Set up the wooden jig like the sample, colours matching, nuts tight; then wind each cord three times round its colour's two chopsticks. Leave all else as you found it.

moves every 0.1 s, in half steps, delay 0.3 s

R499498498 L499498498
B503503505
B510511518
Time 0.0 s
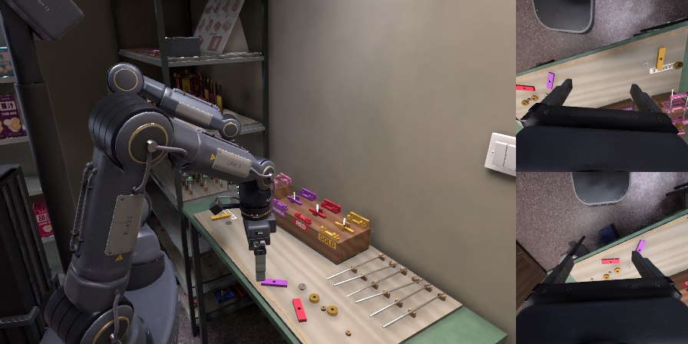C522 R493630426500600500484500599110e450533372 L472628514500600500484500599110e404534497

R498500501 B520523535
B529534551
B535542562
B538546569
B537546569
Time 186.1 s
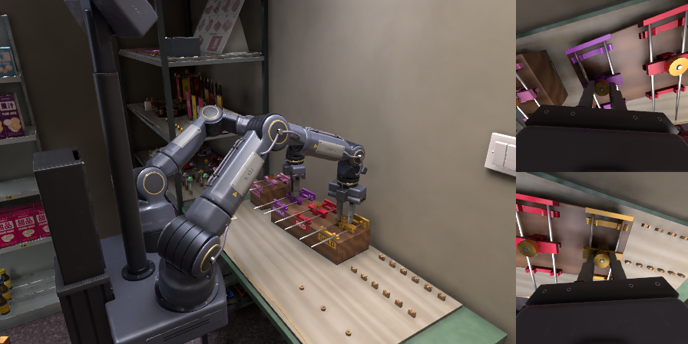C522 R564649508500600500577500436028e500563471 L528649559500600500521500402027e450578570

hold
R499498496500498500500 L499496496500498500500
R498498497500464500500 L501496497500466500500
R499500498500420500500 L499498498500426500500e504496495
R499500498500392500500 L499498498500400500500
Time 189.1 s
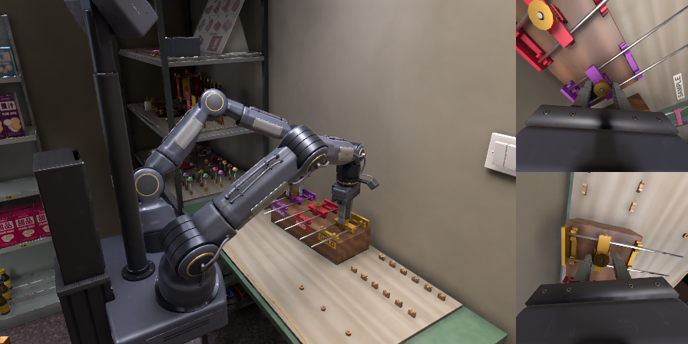C522 R564649508500600500456500410038e521567446 L528649559500600500401500490038e456560549

hold
R497498499500500500462 L499498498500500500462
hold
hold
hold
hold
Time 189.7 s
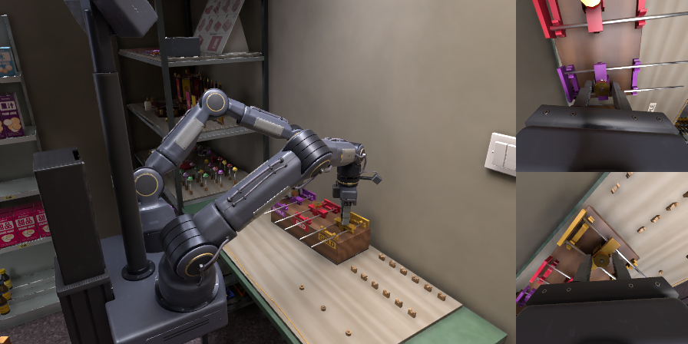C522 R564649508500600500490500401038e522568445 L528649559500600500409500458038e456559547

L497498499
R499498498499504498500 L497498499500502500500
R499498498499536498500 L497498499500534500500
R499498498500580500500 L497498499500574500500
R499498498499608498500 L497498499500600500500
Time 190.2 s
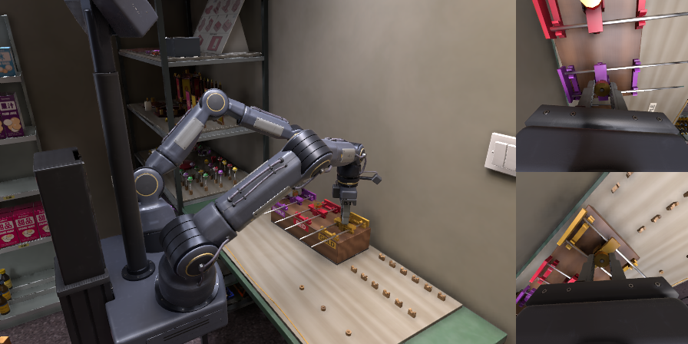C522 R564649508500600500489500401026e522568445 L528649559500600500409500458028e456559547

R499498498499614498500e492496513 L497498499500608500500
R499498498499614498500 L497498499499606498500
R498498497499614498500 L497498499499606498500
R498498497499614498500 L497498499499606498500e495520529
R498498497499616498500 L499498498499608498500
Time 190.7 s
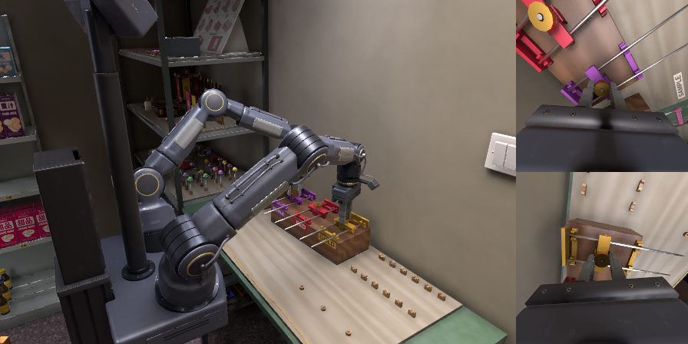C522 R564649508500600500423500436026e520566447 L528649559500600500404500529028e455561552

R498498497499616498500 L499498498499608498500
R498498497499614498500 L499498498499606498500
R496498498499616498500 L499500498499608498500
R496498498499616498500 L499500498499608498500
R496498498499614498500 L499500498500606500500e498524523
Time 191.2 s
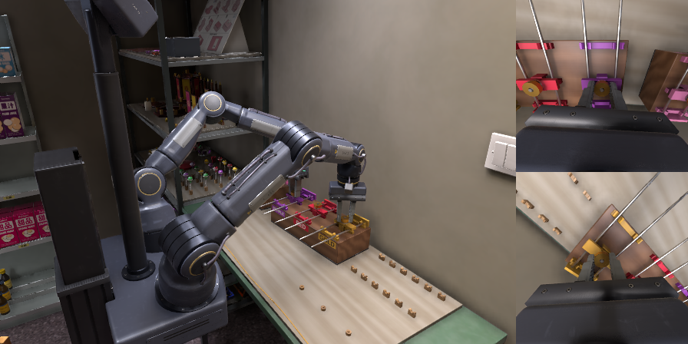C522 R564649508500600500405500531026e516564452 L528649559500600500467500594028e453565557

R496498498499614498500 L499500498500606500500
R496498498499614498500 L499500498500608500500
R496500498499616498500 L499500498500608500500
R496500498499614498500 L498500497500606500500
R494500499499614498500 L498500497500606500500
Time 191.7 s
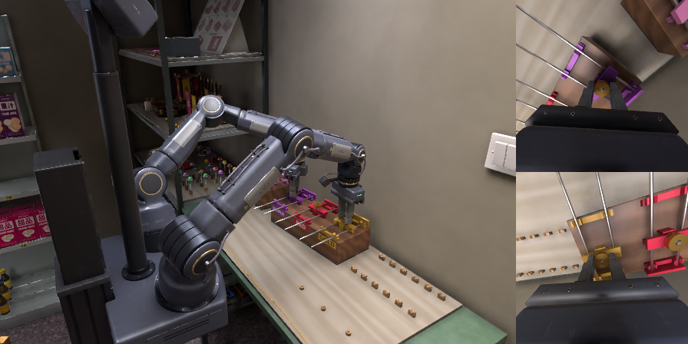C522 R564649508500600500477500597026e512562456 L528649559500600500558500582028e452569562

R494500499497616499500 L498500497500608500500e501524516
R494500499497616499500 L498500497500608500500
R496500501498616501500 L498500497500608500500
R496500501500614500500 L498500497500608500500
R497500499500614500500 L498500497500608500500
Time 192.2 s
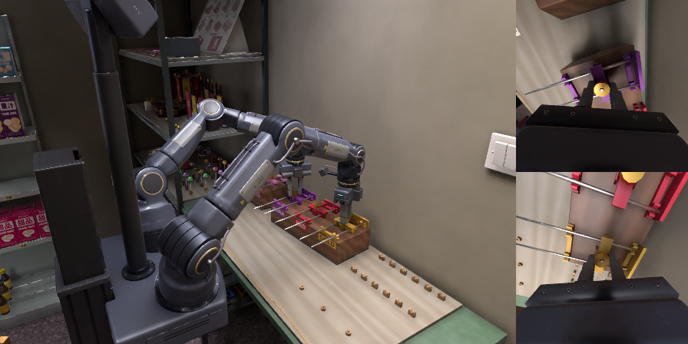C522 R564649508500600500571500571026e507561462 L528649560500600500600500502028e451573566

R497500499500616500500 L498500497500608500500e502524513
R497500499500616500500 L496500498500606500500
R497500499500614500500 L496500498500608500500
R497500499500580500500 L496500498500576500500
R497500499500538500500 L496500498500536500500
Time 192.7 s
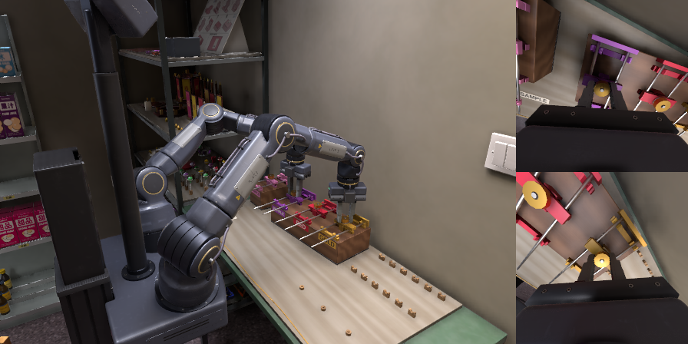C522 R564649508500600500598500478026e502562468 L528649559500600500560500420028e451578569

hold
hold
R497500499500504500512 L496500498500502500510
hold
hold
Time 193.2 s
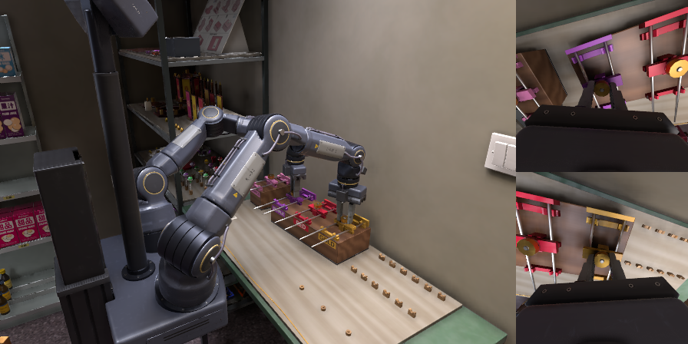C522 R564649508500600500578500437026e501562470 L528649559500600500522500402028e451579570

hold
hold
hold
R501498497499498498500
R501498497500476500500 L499498498501476502500
R499498498500446500500 L499498498501444502500
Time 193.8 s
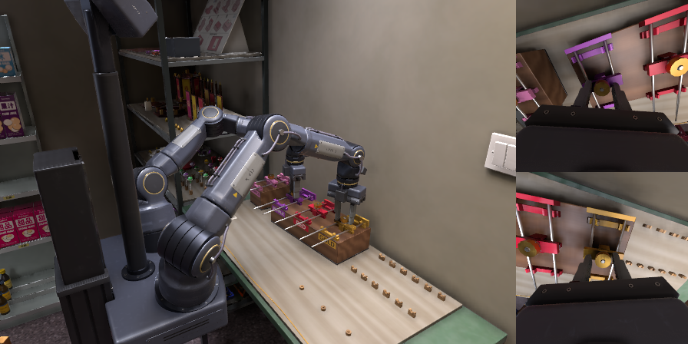C522 R564649508500600500577500436038e501562470 L527650559500600500521500402038e450579570

R498498497500428500500 L499496498500424500500e504494495
R499498498500426500500 L499498498502422499500
R499498498500450500500 L497498499500446500500
R499498498500478500500 L498498497500476500500
L499498498
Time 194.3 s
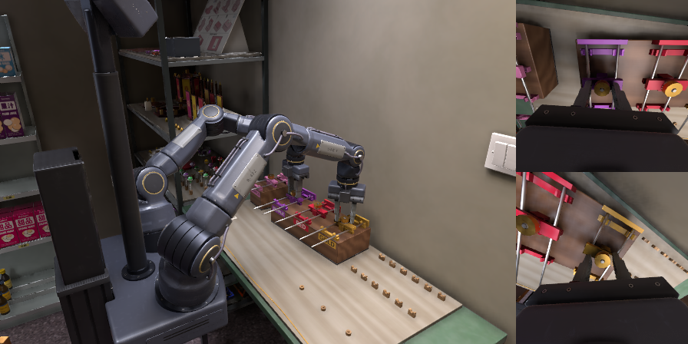C522 R564649508500600499598500481038e503562468 L527650560499600500566501425038e451577569

R497498499500500500462 L499500498500500500462
hold
hold
hold
hold
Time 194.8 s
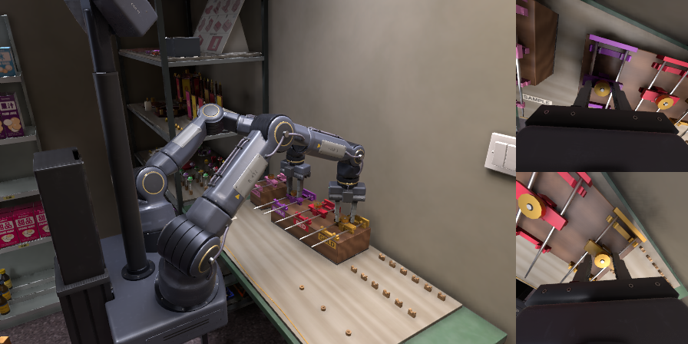C522 R564649508500600499599500485038e503562467 L528650559499600500570500429038e451577568

hold
R496500498501502502500 L497498499500504500500
R496500498500524500500 L497498499500526500500
R496500498500554500500 L497498499502558499500
R496500498500576500500 L496498498502578499500
R496500498502582499500 L496498498500584500500e501520509
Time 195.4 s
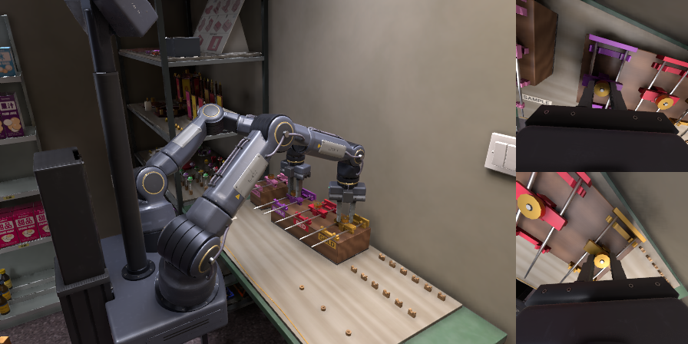C522 R564649508500600499598499481028e503562467 L528650559499600500566500425027e451577568

R496500498502562499500 L496498498500564500500
R497498499500480500500 L497498499500478500500
hold
hold
L499498498
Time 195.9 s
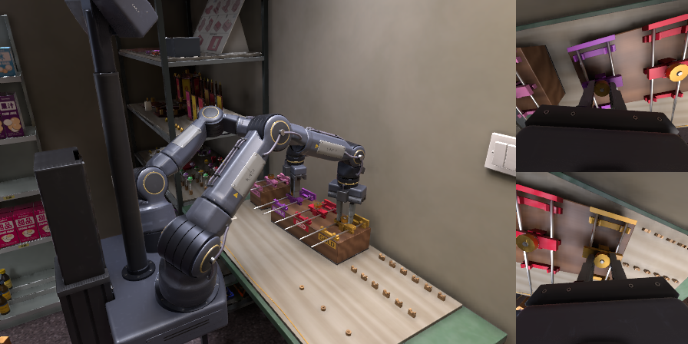C522 R564649508500600500581500441028e501562469 L528650559500600500525500403026e450579570

hold
L499498498500496500512
hold
hold
hold
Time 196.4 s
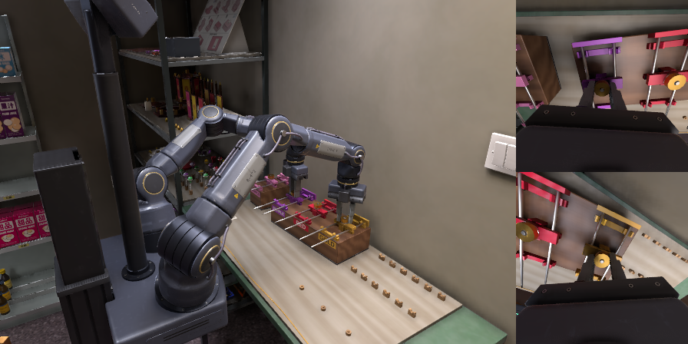C522 R564649508500600499589500455027e502562469 L528650559500600500541500409026e451578569

hold
hold
L497498499500482500500
L497498499500444500500
L499498498502426499500
L499498498502450499500
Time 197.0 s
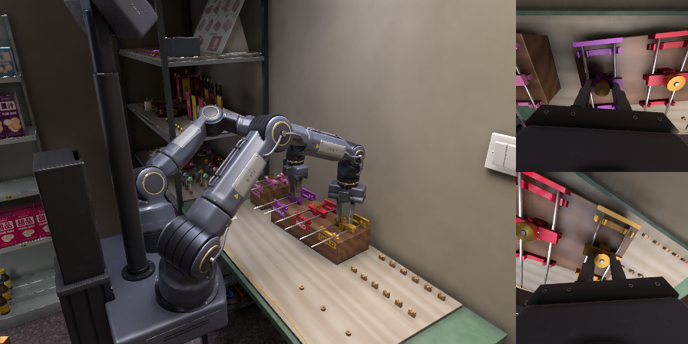C522 R564649508500600499590500456027e502562469 L528650559500600500550500413038e451578569

L499498498500484500500
hold
L497500499500500500462
hold
hold
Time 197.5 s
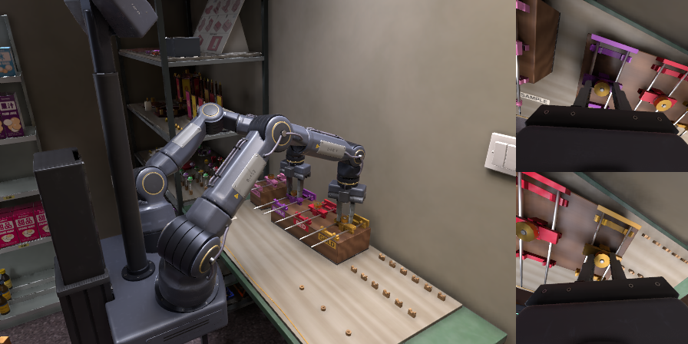C522 R564649508500600499590500456027e502562469 L528650559500600500573500432038e451576568

hold
L499498498
hold
L499498498500512500500
L499498498500542500500
R499498498500500500500 L499498498500498500500
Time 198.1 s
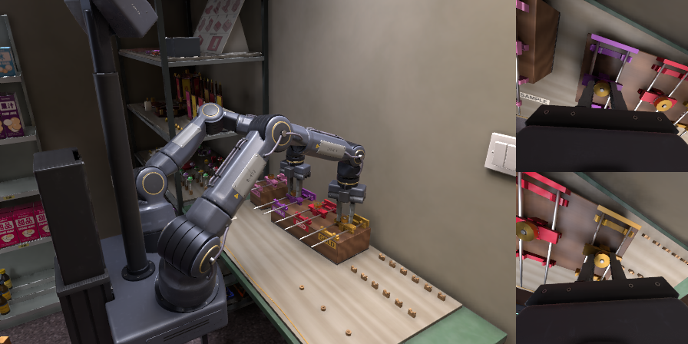C522 R564649508500600499590499456027e502562469 L528650559500600500573500432028e451576568

hold
hold
hold
hold
R497498499500510500500 L497498499500516500500
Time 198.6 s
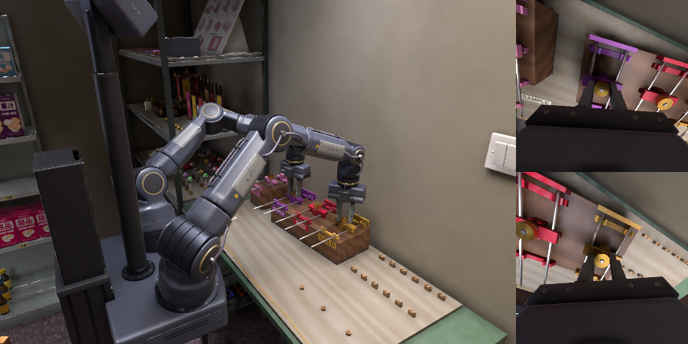C522 R564649508500600499590499456027e502562469 L528650559500600500571500430028e451576567

R497498499500520500500 L497498499500534500500
R497498499500530500500 L497498499500548500500
R499498498502534499500 L497498499500550500500
R499498498502530499500 L497498499500540500500
R499498498500500500500 L497498499500498500500
hold
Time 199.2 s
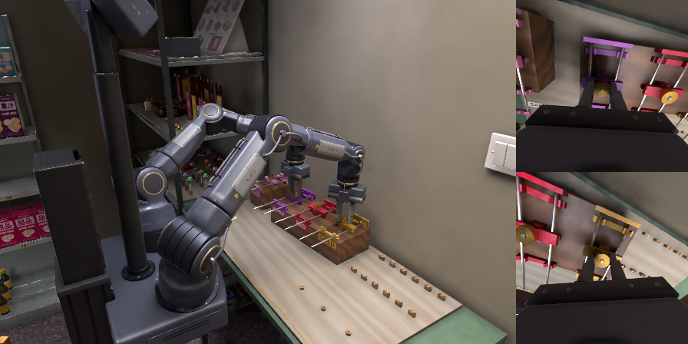C522 R564649508500600499586500449027e501563470 L528650559500600500554500416027e451577568

hold
hold
hold
L499498498500500500500
hold
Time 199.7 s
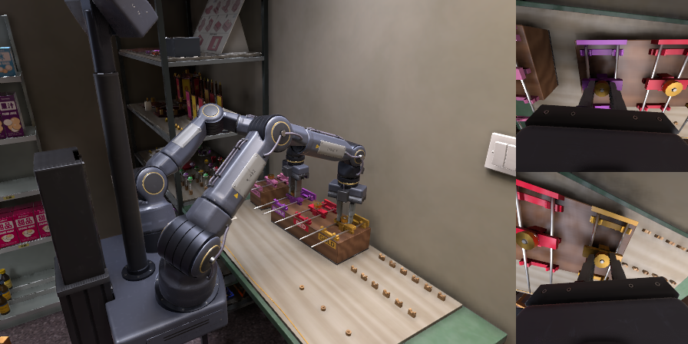C522 R564649508500600499584500446027e501563470 L528650559500600500550500414026e451577568

hold
hold
hold
R497498499500498500510 L497498499500500500510
hold
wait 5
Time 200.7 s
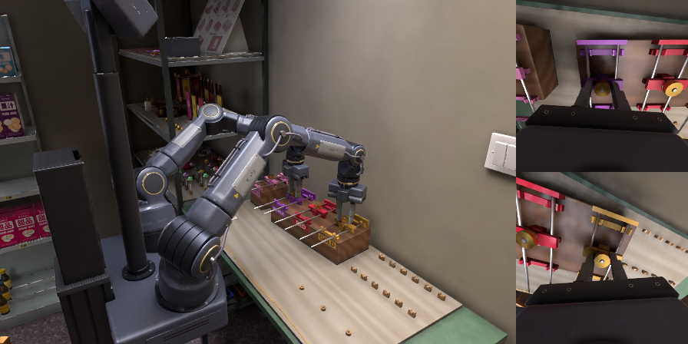C522 R564649508499600499585500447037e502563470 L528650560500600499550500414036e451577568

hold
R498492497 L499492498500498500500
R498480497 L498478497502496499500
R497462492502494499513 L489460498502492499484
R494444487504484499500 L472448501500488500500
R489444476509466499500 L446456504500476500500
R485458462515444497500 L416480507500462500500
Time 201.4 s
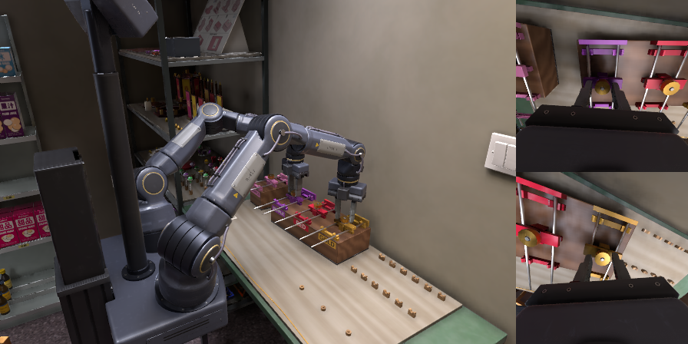C522 R564644507500600499587500450037e501561469 L526644560500600500554500416036e450574568

R479472449519428497500 L388498508500450500500
R477478443520418494500 L370510513498442501500
R477478443520416490500 L363512513498438501500
R476478442522412486500 L357514515499434503500e387444481
R475478440522414483500 L357512512501434502500e392444466
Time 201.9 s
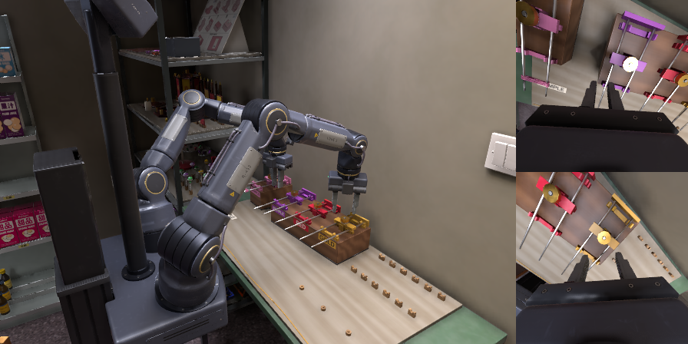C522 R560636498500599512600501496050e498548452 L505641562501600500579499438020e429561569

R475478440523414480500 L356514513501434502500
R475476440522414476500 L356514513500436500500
R475476440523414473500 L354514514498436501500
R476476442522418471500 L362512511498438501500
R478478440521420467500 L367512512501438502500
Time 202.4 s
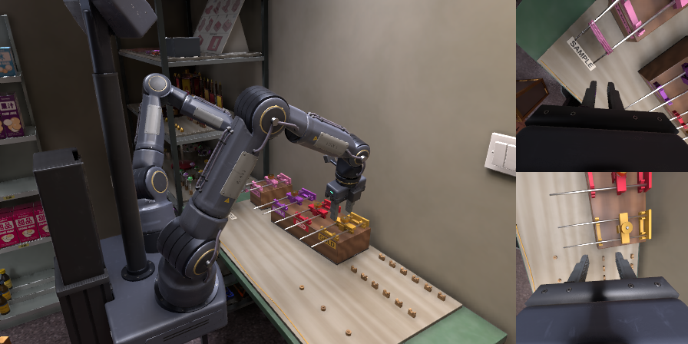C522 R554630483499595531574479565050e496539426 L468645566500600500600500492020e401546558

R475478440522418464500 L381518511501446502500
R475476440523420461500 L403526508500458500500
R477476443520424458500 L438544507500472500500
R477476443523424454500 L467566505501484502500
R475476443522426453500 L488568500
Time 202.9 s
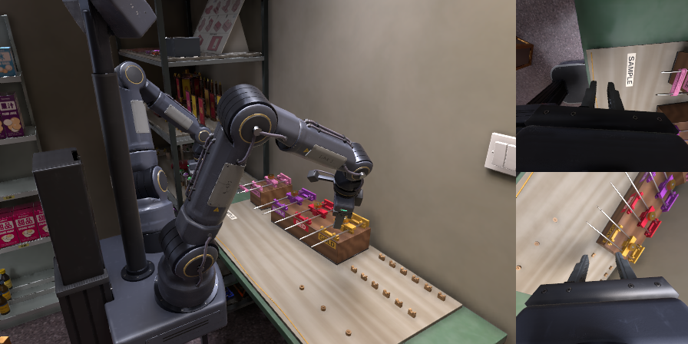C522 R548624468498587548506452587050e488537406 L437650568500600500591500541020e390536538

R476476442522428450500 L496550498
R475476440523428447500 L498528497
R475476440523432444500 L499510498500500500500
R475476440523434440500
R476476442523438440500
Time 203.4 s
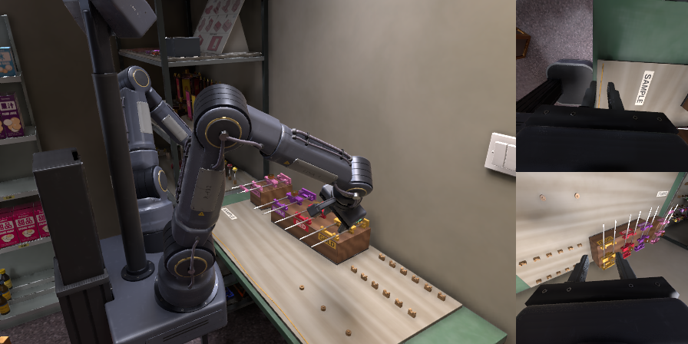C522 R543618453497577564434451557050e478535397 L432664569500600500588500547020e392541550

R478478445521444441500
R481482453518452447500
R484486465513464461500
R489490476509476473500
R492494488505488485500
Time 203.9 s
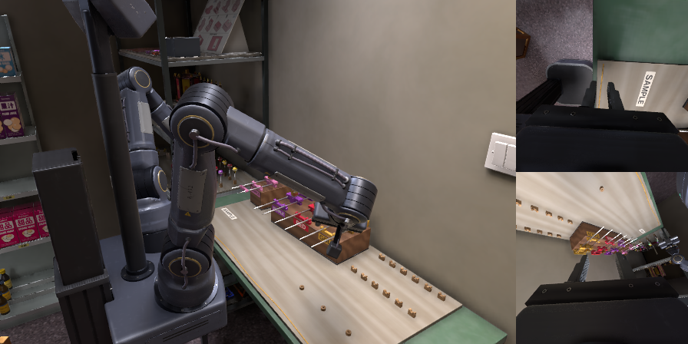C522 R537613439498565576401488507050e472534395 L433664569500600500588500547020e392541550

hold
hold
hold
hold
L497510502
